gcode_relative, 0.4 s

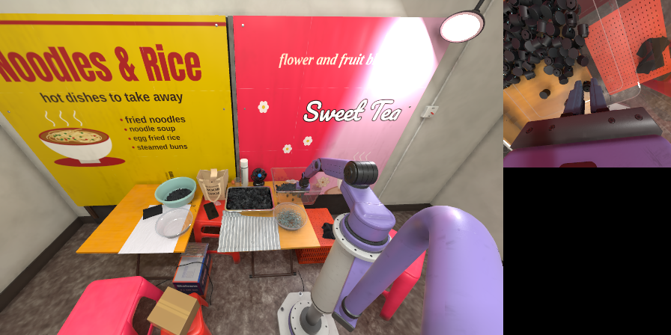R 396 -460 31, 11 -11 -99, -88 -48 -4, 16. Camera 40 474 906, 56 -62 -55, -74 -67 0

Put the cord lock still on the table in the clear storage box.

G91 G1 X0.6 Y-0.8 Z-6.1 A0.2 B0.1 C0.0 S29.7
